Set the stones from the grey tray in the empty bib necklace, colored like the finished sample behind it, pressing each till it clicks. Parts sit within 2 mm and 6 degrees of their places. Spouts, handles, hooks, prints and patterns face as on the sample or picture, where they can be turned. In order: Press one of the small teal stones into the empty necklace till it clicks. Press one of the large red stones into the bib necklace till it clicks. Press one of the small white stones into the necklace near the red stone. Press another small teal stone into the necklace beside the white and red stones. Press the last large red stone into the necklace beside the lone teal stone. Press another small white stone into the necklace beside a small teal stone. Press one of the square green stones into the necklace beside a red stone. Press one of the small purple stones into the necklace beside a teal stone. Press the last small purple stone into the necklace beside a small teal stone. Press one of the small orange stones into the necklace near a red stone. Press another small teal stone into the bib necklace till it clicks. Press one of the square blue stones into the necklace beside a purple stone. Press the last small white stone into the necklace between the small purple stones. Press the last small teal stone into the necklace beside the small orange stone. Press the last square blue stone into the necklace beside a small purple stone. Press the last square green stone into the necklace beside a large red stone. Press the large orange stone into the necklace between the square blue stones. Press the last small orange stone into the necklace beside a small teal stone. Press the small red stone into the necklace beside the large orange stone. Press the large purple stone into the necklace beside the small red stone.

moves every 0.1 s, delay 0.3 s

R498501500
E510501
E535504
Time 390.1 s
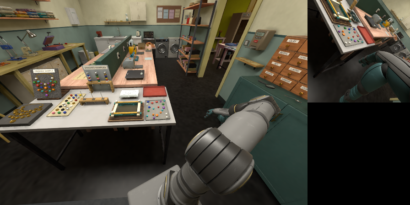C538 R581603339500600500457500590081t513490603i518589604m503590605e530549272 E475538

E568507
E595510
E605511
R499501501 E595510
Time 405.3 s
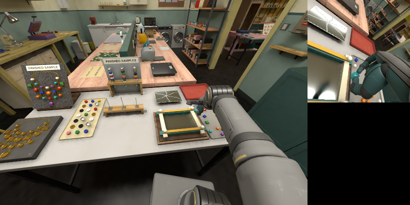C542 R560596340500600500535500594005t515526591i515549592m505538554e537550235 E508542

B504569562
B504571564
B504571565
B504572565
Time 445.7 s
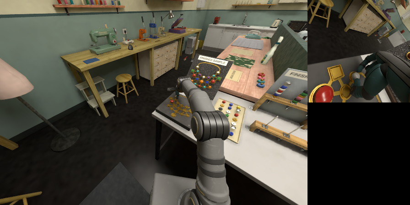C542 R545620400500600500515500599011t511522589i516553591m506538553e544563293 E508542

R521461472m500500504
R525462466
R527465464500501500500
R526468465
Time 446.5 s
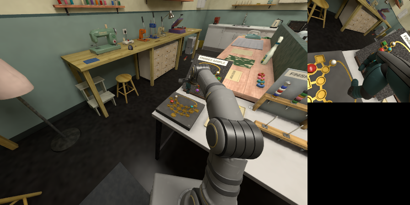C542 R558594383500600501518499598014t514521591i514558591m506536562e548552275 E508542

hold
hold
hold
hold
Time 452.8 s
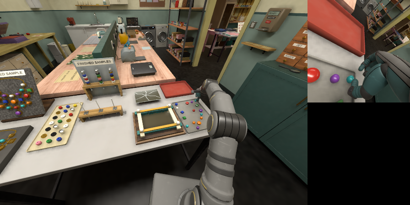C542 R583624398500600500520500598014t514521591i514558591m506536562e558566294 E508542

R500510497t501503500i500497500
R500508498t501505500i501495500
hold
R500502498t500503500i500495500
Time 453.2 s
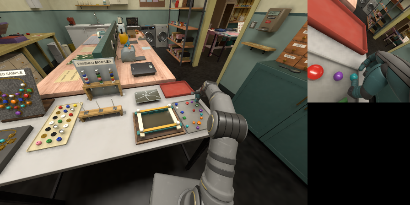C542 R582627397500600500520500598013t514521591i514557592m506536562e558566294 E508542

Rt500502500i500495500
Rt500502500i500495500
Rt500501500
Rt500501498i500497498
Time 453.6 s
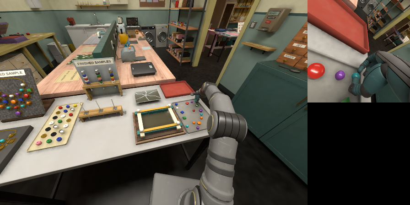C542 R582628397500600500520500598005t515526591i515551592m506536562e558566294 E508542

Rt501502498i501497498m500500498
R500497497t501504498i501495498
R499492497t501505498m500500497
R496484495501497500500t500506498m500500497
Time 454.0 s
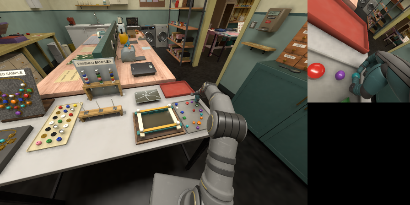C542 R582628397500600500520500598005t515525590i515549591m506536562e558566294 E508542

R492476492501495500500t500507497i501494497
R484469485500493500500t500508497i501493497m500500497
R476466480500492500500
R471467476500492500500t501509496i501492496m500500498
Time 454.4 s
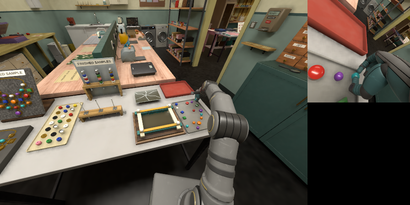C543 R581623396500600500517500598005t514525591i515549592m506537558e557564292 E508542

R471470476500493500500t502510496i502491495m500501498
R475475479500494500500
R482480484500495500500
R490489490t501510495m500500498
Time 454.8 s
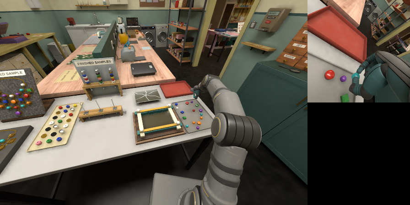C542 R570609388500600501507499600005t515526591i515549592m506537555e554557283 E508542

R496496495
hold
hold
hold
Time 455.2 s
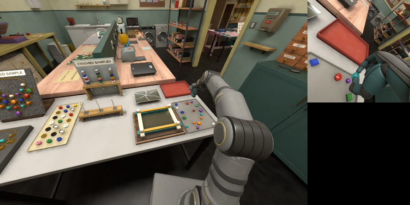C542 R566605385500600501503499600005t515526591i516549592m506537553e552554278 E508542

B500502502
B501507506
B502514513
B503522521
B503530528
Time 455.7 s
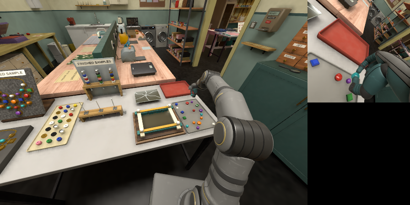C542 R566605385500600500503500600005t515526591i516549592m506537553e551554279 E508542

B504538534
B505544540
B505549546
B505555551
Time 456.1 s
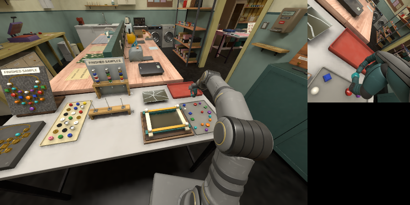C542 R566605385500600500503500600005t515526591i516549592m506537553e549554279 E508542

B505560555
B506564559
B506567562
B506569564
